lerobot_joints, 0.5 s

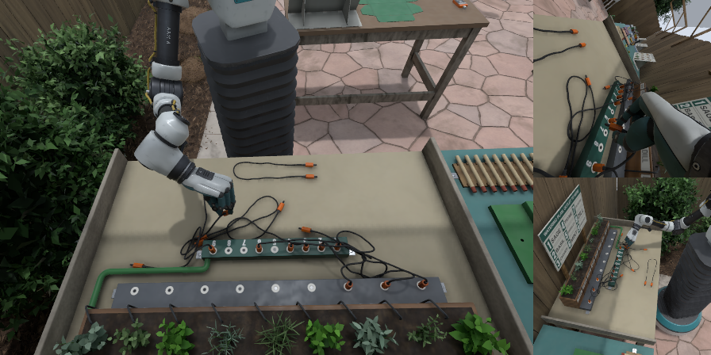R joints 17 23 100 57 -75 -71, 540 -250 130, 46 1 -89, 31 94 17, 4, tips 16 31 124, 16 56 126, 7 45 65, -10 41 58, -22 41 53. Torso joints 455. Base. Camera 893 -241 758, -54 16 -83, 35 94 -4
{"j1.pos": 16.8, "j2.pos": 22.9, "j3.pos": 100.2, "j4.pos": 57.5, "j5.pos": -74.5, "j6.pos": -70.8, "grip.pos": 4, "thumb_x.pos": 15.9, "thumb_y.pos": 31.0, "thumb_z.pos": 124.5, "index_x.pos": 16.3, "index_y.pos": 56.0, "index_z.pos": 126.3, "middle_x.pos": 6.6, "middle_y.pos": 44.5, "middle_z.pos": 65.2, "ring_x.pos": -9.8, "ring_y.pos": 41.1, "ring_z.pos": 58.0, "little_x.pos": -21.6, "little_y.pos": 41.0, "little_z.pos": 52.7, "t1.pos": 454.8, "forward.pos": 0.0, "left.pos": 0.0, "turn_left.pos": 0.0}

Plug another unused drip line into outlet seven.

{"j1.pos": 18.2, "j2.pos": 16.0, "j3.pos": 96.2, "j4.pos": 49.9, "j5.pos": -63.0, "j6.pos": -95.6, "grip.pos": 0, "thumb_x.pos": 16.7, "thumb_y.pos": 40.4, "thumb_z.pos": 121.9, "index_x.pos": 18.0, "index_y.pos": 47.6, "index_z.pos": 122.8, "middle_x.pos": 6.6, "middle_y.pos": 44.6, "middle_z.pos": 65.2, "ring_x.pos": -9.8, "ring_y.pos": 41.6, "ring_z.pos": 57.4, "little_x.pos": -21.3, "little_y.pos": 41.0, "little_z.pos": 52.5, "t1.pos": 454.8, "forward.pos": 0.0, "left.pos": 0.1, "turn_left.pos": 0.0}
